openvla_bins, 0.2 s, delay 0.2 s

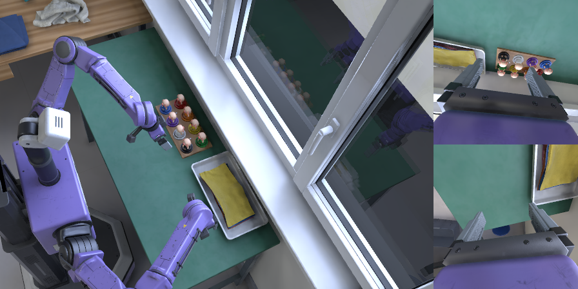R -58 309 1599, 1 43 90, 88 -43 20, 94. L -206 -32 1707, 19 34 92, -47 -79 39, 94. Base. Camera 2410, 11 -49 -86

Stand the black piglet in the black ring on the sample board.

done
